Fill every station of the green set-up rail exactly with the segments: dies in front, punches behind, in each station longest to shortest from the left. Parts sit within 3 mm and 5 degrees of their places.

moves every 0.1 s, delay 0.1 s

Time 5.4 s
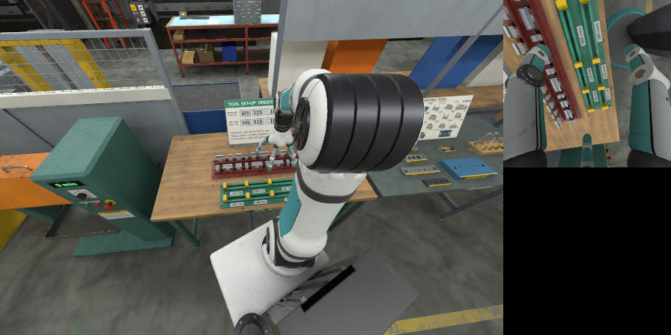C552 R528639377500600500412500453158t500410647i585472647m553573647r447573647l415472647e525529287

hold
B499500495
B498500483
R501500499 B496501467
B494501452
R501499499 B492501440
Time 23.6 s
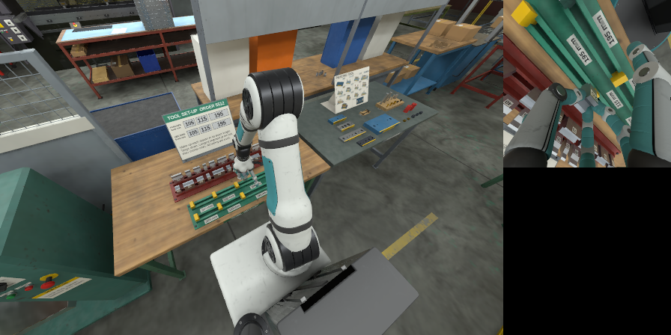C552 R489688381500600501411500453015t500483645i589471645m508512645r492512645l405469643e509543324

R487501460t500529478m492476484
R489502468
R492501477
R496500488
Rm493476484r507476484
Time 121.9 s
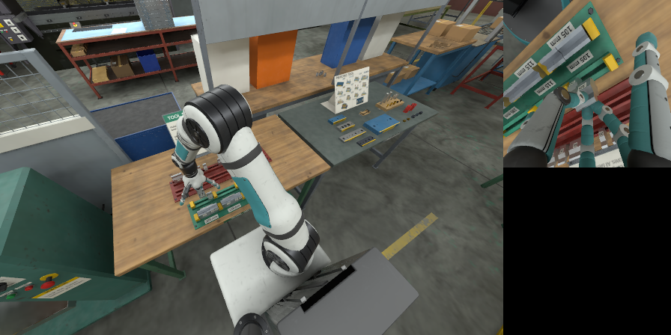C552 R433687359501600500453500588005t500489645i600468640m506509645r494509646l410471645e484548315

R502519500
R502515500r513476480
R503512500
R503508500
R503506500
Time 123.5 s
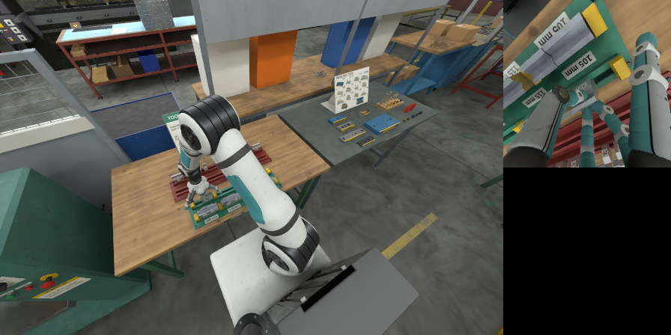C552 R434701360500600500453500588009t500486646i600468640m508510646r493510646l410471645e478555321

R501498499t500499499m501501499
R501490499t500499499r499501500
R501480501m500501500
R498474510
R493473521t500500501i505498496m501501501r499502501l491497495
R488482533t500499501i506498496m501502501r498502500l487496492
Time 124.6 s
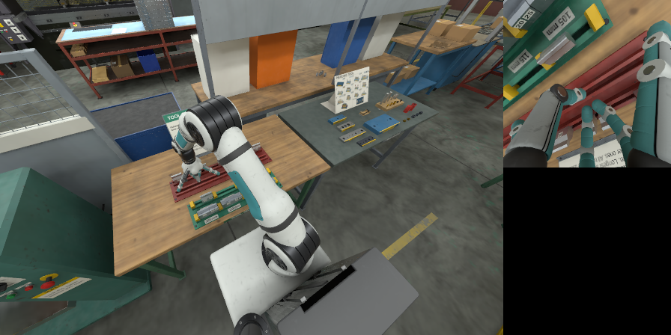C552 R425690383501600500453501588017t500484647i610464632m509513646r490513646l391464633e479560327

R485500542l496499497
R486502538i504499496
R489503530
R493502522
R497500511
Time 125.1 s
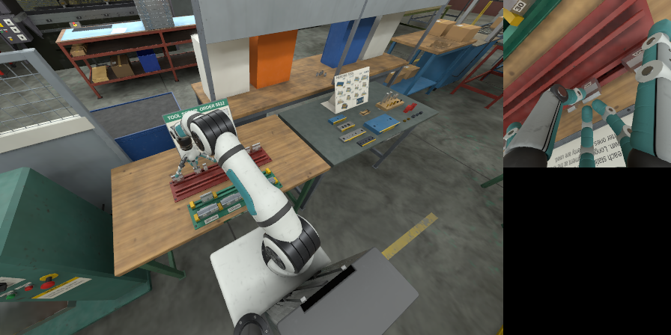C552 R418690403501600500453501588017t500483647i610464632m509513646r490514647l388464630e474576338

hold
hold
hold
R501509500
R501518500
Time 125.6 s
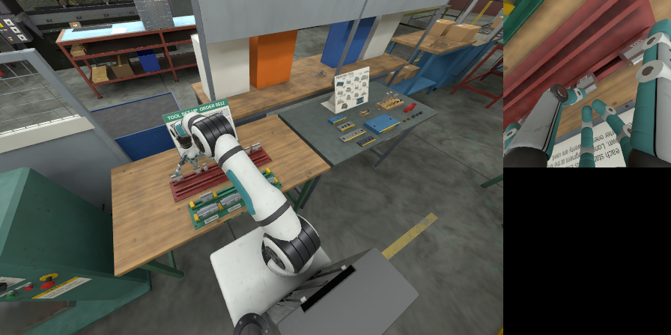C552 R416691407501600500453500588017t500483647i610464631m509513646r490514647l387463629e474578339

R501519500
R501514499t500502500i502499498m500499501r501498500
R502509499t500505500m498497501r503496500
R502506499t500505500m497496500r503496500
Rt500505500m496495500r504495500
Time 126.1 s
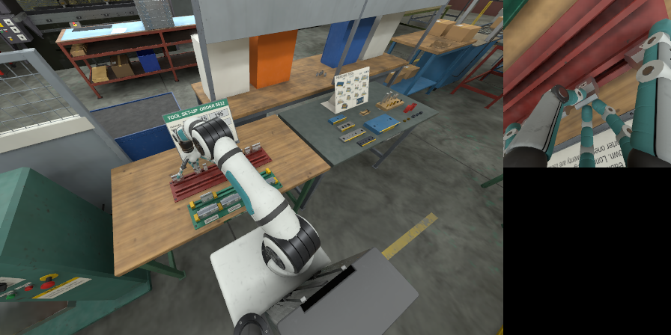C552 R416699407501600500453500588014t500485647i611464631m509513647r491512647l387463629e472583341

R501500500t500501499m499498499r501498499
Rt500513492i500500499m493490493r507490493l503501503
Rt500524482i498501502m487482484r513482484l506502505
Rt500531475i495501504m483476478r517476478l506502505
Ri494502504m484477479r516477479l506502505
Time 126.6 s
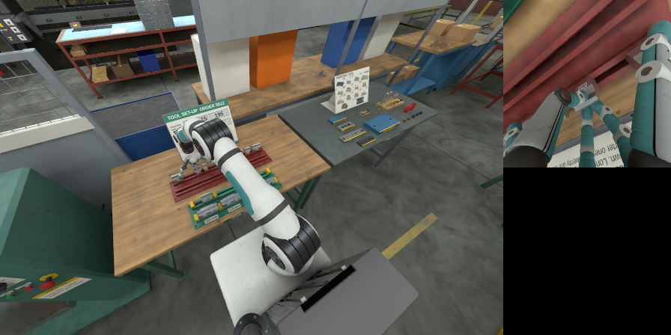C552 R416701407501600500453500588006t500489646i609465633m506509646r494509646l389464631e472584341

Ri494502505l506502505
Ri494502504l506502505
Ri494502504l506502504
Ri497501502l506502504
Rm485477479l507502504
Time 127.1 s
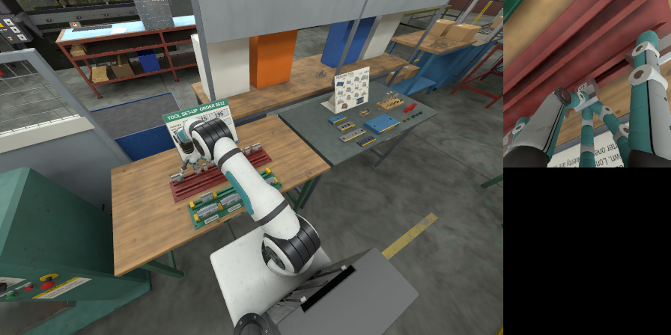C552 R416701407500600500453500588006t500490646i598468641m506509646r494509646l399467638e472584341

Rl507502504
Rr515477479l507502504
R502497499
Ri503499498l504501502
hold
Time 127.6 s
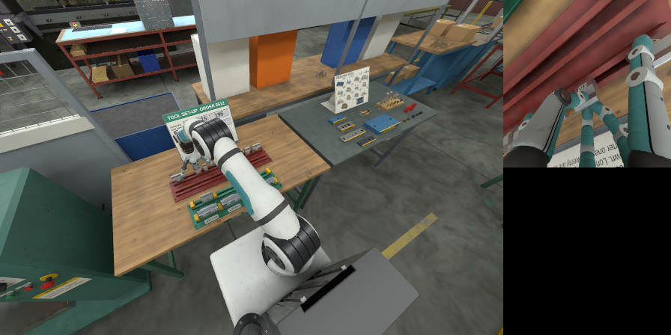C552 R416701407500600500453500588006t500490646i597469642m506509646r494509646l408470644e472583341

hold
R501490499
R501482499m486476480
R502471498
R504462496
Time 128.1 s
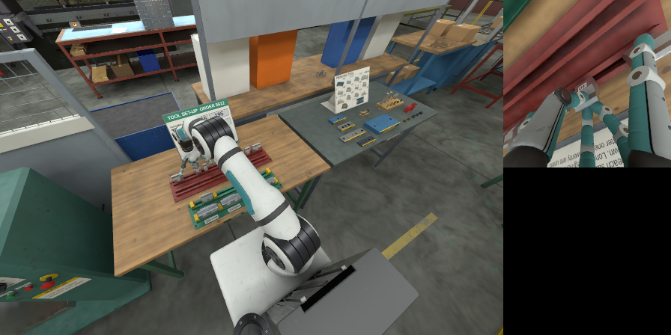C552 R416696407500600500453500588005t500490646i598468641m506509646r494509646l410471645e473581340

R506457488
R510459478
R513471465
R515485456r514476480
R514495451
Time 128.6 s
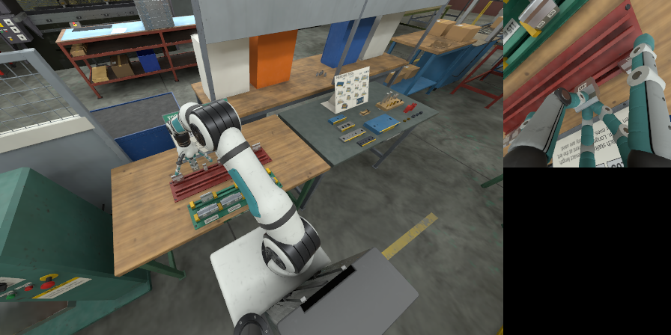C552 R420678395500600501453499588005t500490645i598468641m506509646r494509646l410471645e478564331

R511497450
R509498450
R508498450
R506499452
R505500456
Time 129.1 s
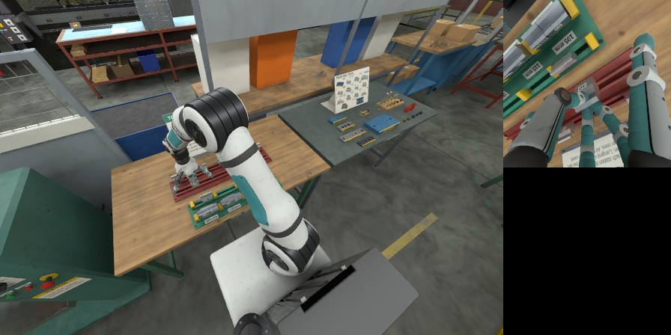C552 R425678368500600501453499588005t500490646i598468641m506509646r494509646l410471645e483550318

R504500465
R503500475
R502499487
R502499496
Rm487476480r513476479
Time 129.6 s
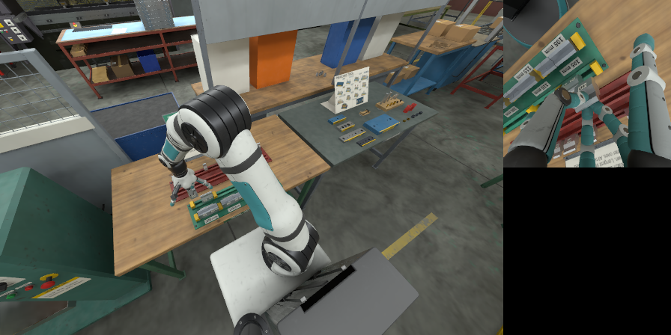C552 R425679355500600501453500588005t500490646i598468641m506509646r494509646l410471645e484545310

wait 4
R501498500
hold
hold
hold
R501508499501500501500
R501518500
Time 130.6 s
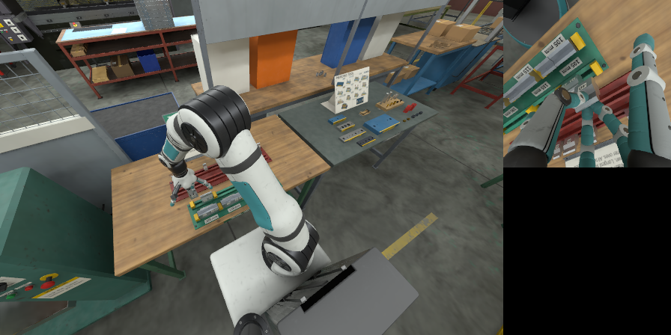C552 R425679355501600500453500588005t500490646i598468641m506509646r494509646l410471645e484546310

R501522500
R501519500m488475480r513475480
R503515500
R504511500
R503509500
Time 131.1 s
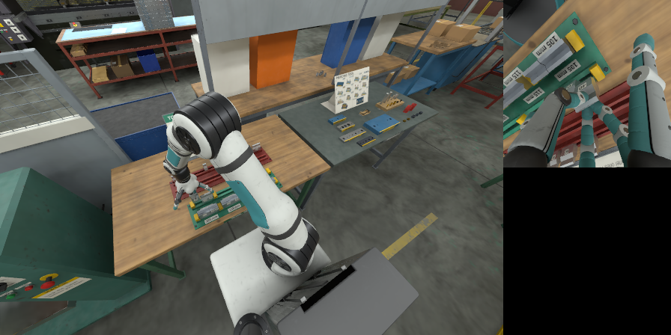C552 R425690355500600501453499588005t500489646i598468641m506509646r494509646l410471645e479550314

R502510499
R501511500
R501511500
R501510499
R501507499
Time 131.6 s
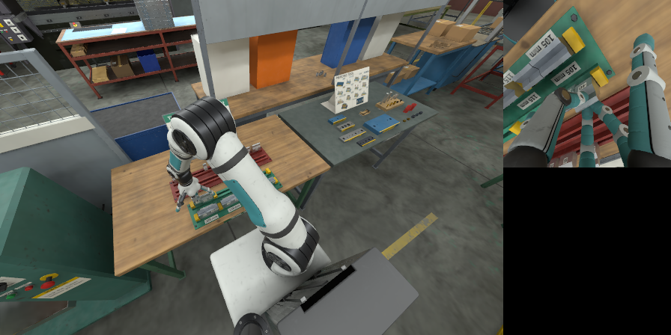C552 R426697355500600501453499588005t500489646i598468641m506509646r494509646l410471645e476554316

R502505500
R502503500r512475479
hold
hold
R501500499t500523483m490481486r510481485
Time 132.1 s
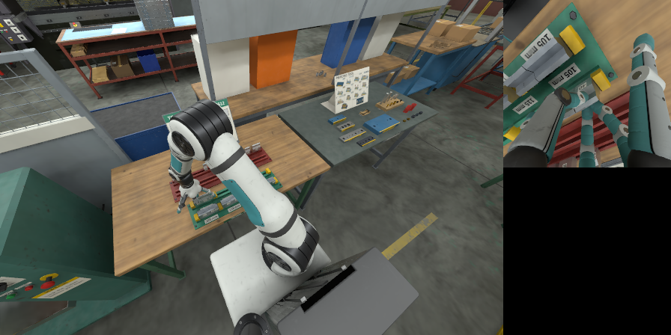C552 R426701355500600501453499588005t500489646i598468641m506509646r494509646l410471645e475556318

R501501499t500508495i501500500m497493496r503493496
Rt500499500m500501500r500501500
hold
Rm501501500r500501500
Rt500500499i499500501
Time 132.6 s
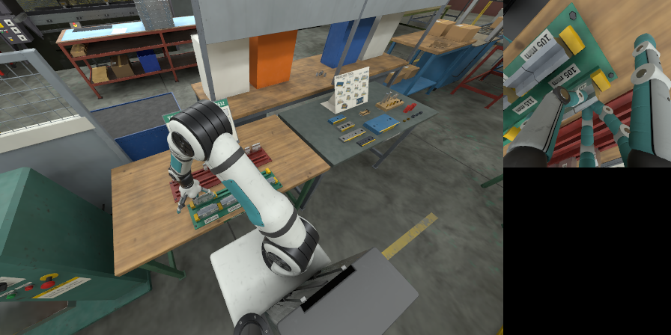C552 R425701355500600501453499588010t500487646i598468641m507511646r493510647l410471645e474556318

Rt500498499m502502499r498502499
R501498500t500498499i499500501
R502491500t500498500m501501500
R502480501i504499497m501501501l493498497
R502473511t500499501i509497493m501501501r499501501l487496492
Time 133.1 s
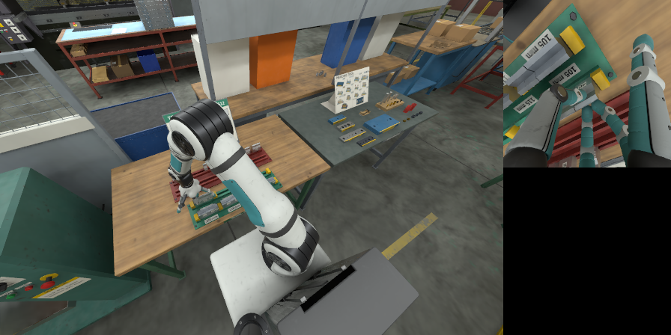C552 R426699355500600501453499588015t500485645i597468642m509512646r491512646l410470645e475555317

R502472525i508497494l484495489
R501481540t500499501i512496490l486496489
R501492549l490497492
R502499553i507498494l494498495
R502499554i504499497l496499497
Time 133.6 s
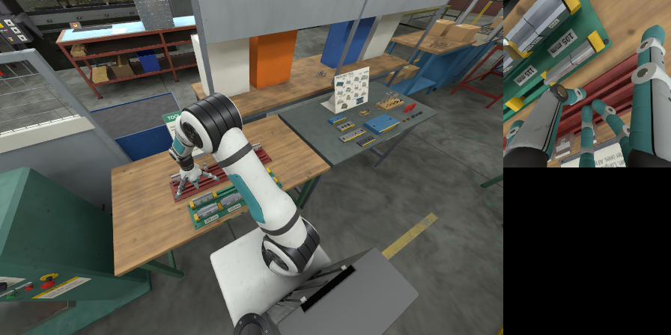C552 R426689374500600501453499588017t500483647i606465635m509513647r490513646l390464632e479555321

R502499553
R502499553500501500500i504499497
R502500551i504499496
R502501547i504499496
R502502538
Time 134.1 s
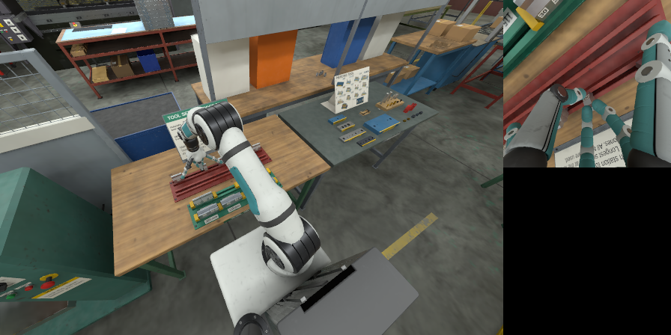C552 R427690402500600500454500589017t500483647i609465632m509513647r490513646l387464629e479567335

R502502529i502499498
R501501516
R501500505
Ri504499496
hold
